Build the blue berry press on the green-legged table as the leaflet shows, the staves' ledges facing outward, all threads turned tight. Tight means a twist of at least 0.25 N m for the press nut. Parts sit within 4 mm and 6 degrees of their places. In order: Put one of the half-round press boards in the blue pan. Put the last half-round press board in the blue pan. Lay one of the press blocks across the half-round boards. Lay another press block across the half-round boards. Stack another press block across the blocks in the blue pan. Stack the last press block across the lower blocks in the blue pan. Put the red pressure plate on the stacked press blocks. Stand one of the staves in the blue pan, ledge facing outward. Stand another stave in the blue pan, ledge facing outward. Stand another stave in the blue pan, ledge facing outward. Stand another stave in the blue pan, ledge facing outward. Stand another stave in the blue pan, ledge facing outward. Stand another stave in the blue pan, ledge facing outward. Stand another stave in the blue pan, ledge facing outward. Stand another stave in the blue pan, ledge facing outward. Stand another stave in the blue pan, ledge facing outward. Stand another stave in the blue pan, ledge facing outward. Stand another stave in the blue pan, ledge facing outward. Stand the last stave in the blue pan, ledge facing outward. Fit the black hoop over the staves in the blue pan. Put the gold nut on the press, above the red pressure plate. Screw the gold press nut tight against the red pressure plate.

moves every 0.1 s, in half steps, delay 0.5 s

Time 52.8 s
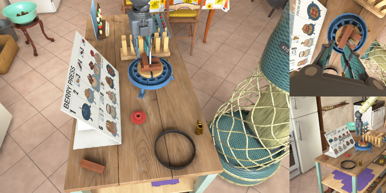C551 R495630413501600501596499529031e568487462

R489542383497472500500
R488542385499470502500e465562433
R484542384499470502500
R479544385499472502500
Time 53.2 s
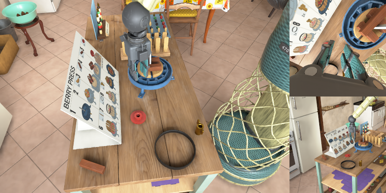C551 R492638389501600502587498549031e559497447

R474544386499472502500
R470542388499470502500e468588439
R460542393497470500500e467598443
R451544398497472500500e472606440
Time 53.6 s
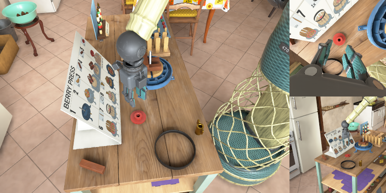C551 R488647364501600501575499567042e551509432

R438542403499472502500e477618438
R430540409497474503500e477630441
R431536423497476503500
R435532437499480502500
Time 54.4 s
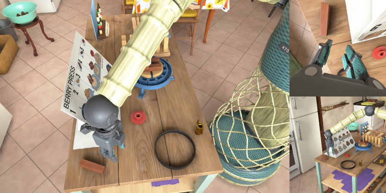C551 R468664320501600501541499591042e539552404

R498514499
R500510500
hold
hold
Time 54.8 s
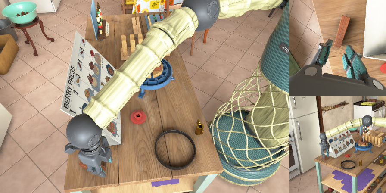C551 R459671311501600500532500595042e540576394

hold
hold
R496508502
R492518503500502500500
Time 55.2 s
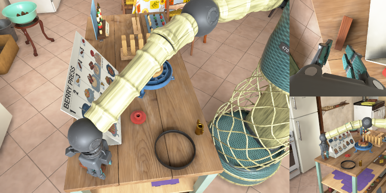C551 R459673311500600500531500595042e540581392

R493524502
R499524502
R500516500
R500508500
hold
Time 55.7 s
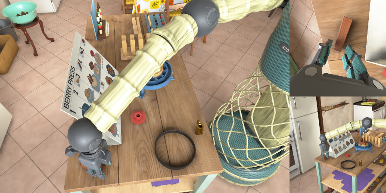C551 R458674311499600500531500595042e540581392

hold
R503500500500500500472
hold
R500500500
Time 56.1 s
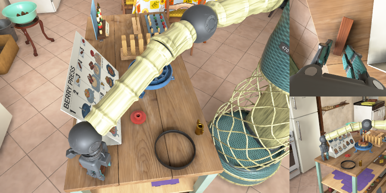C551 R457679311500600500532500595042e540586392

hold
hold
hold
R500484500
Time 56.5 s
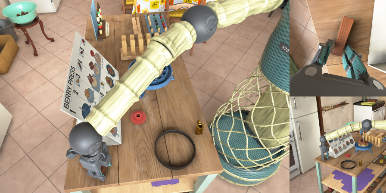C551 R458679311500600500532500595038e540586392

R503462500
R506426502
R512402505500502500500
R536406513501508498500e497388534
R561426521500514497500e493378554
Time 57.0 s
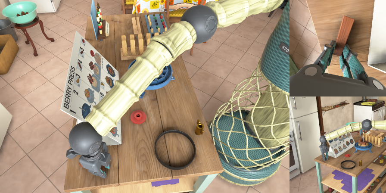C551 R457679311500600500532500595023e540586392

R580442529498518499500e501370561
R595456539498520499500e514370554
R602464553501524498500e527372552
R599464566503528497500e534380550
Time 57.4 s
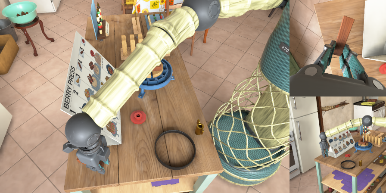C551 R459666312499600500532500595023e540573394

R589462581501532496500e538386554
R576462593500532497500e549388550
R562460603501532498500e550398553
R550458608503532497500
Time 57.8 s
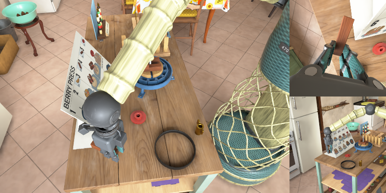C551 R475653318499600499544501590023e541545406

R537460613503532497500
R527460620501534498500
R521460620501532498500e539434575
R519460619501532498500e536442578
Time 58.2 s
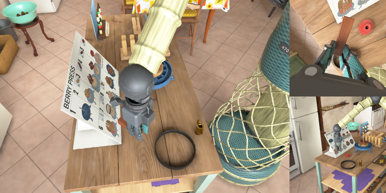C551 R494645334499600499563501578023e550519416

R517462619501532498500e539444575
R515462621501532498500e543446573
R515460621501532498500e547452571
R517460622501532498500e550454571
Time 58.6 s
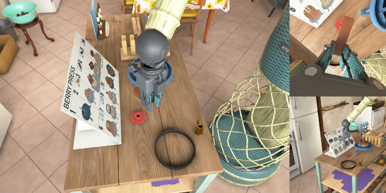C551 R503636358500600500579500561023e560501430

R517468622501532498500e548460567
R515480621503530500500e545468562
R512514600503526500500
R507558563501516498500
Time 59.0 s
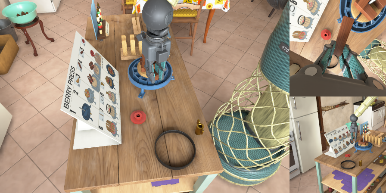C551 R508628383500600500591500541023e569488447

R501580530501508498500
R498572509503504500500
R500546500e471518478
R503526500e481512492
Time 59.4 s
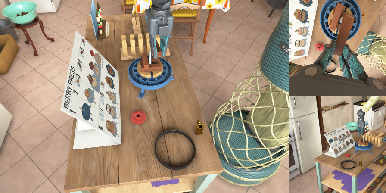C551 R512621409501600499598499519023e580479462

R500514500e490508497
R500510500e494506498
Re498502499
hold
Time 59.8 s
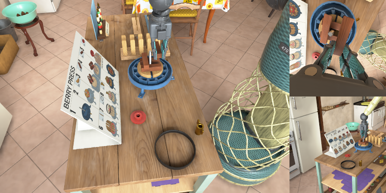C551 R513635417502600500599498511023e574483460

hold
R500500500
hold
hold
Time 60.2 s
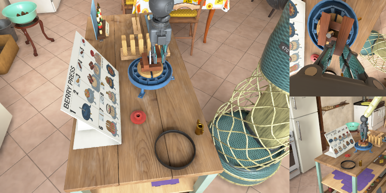C551 R513639418501600500599499510023e572485459

R497510500
R493522499
R490532499
R491532498
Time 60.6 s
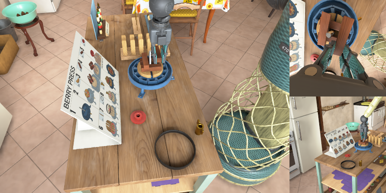C551 R513639418501600500599499511023e572485459

R496528499
R500522500500500500510
R502512501500500500508
hold
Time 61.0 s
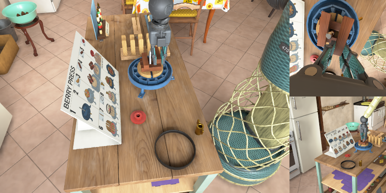C551 R513642418501600500599499510023e570486458

hold
hold
R501500498
hold
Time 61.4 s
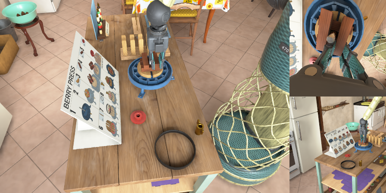C551 R511648417501600500599499510024e565490455

hold
hold
R500484500
R500468497
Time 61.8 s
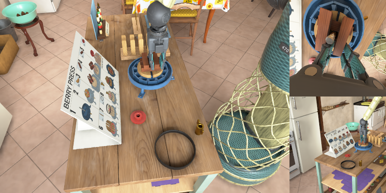C551 R511648418501600500599499510031e565490455

R496444486500498500500e527478515
R489436470500496500500e525480511
R474472438500492500500e497504479
R463520411500488500500e463536445
R458548398500486500500e448552432
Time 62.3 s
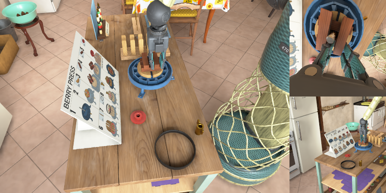C551 R511646417501600500599499510031e566489455

R458550398499486502523e448558432
R461548401499486502500e451560432
R461550401499486502500e455564433
R460558403499488502500e455568436
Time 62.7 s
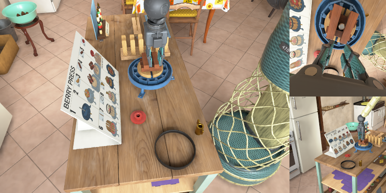C551 R508638408501600500599499515031e569487455

R463568411499488502500e458574438
R474576435497490503500e462570446
R485580459e467564459
R493566481499498502500e475548474
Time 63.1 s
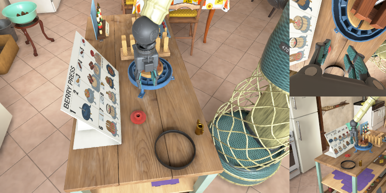C551 R498648387501600501597499525055e558499441

R498550493e483534483
R500528500
R502516501
R502510501
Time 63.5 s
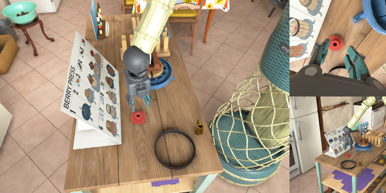C551 R491663371501600500595499532054e549514427

R500506500
hold
R500500500
hold
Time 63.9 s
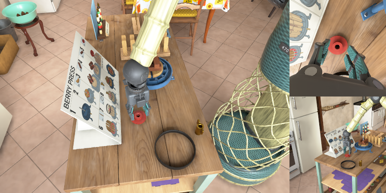C551 R491673369500600500594499533054e545522423

hold
hold
R499506502
R497514503
R497518503
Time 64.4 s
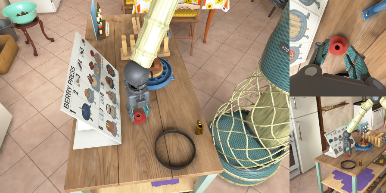C551 R491674369500600500594500533054e545523423

R499516502
R500512500
R500508500
R500504500
hold
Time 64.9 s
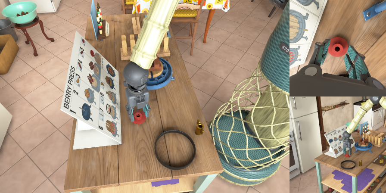C551 R490676369500600500594500533054e544524422

R500500500499500502466
hold
hold
hold
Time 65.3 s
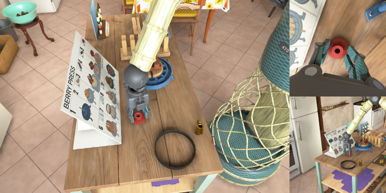C551 R490678370500600500594500533054e543526422

hold
hold
R503482500
R503462503
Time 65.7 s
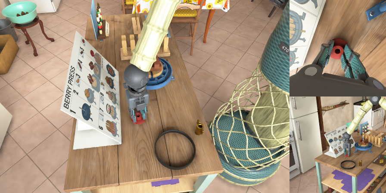C551 R490678370500600499594500533030e543526422

R504430514500498500500e518452531
R507404532500494500500e526434553
R512398557501492498500e530424573
R519406579501488498500e532426585
R523414590501486498500e533428594
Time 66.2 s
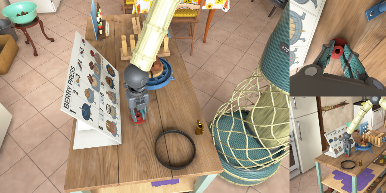C551 R490677370500600500594500533029e544525422

R523418596501486498500
R524420599501486498500
R524420599501486498500
R524420599501486498500e547450608
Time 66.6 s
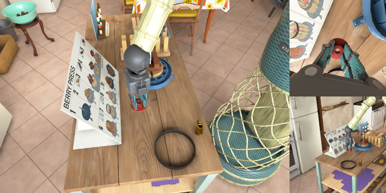C551 R492660376500600500593500536029e549512432

R524422599501484498500e549458612
R524430599501484498500e551464607
R523446590501486498500e546474594
R516486561501492498500
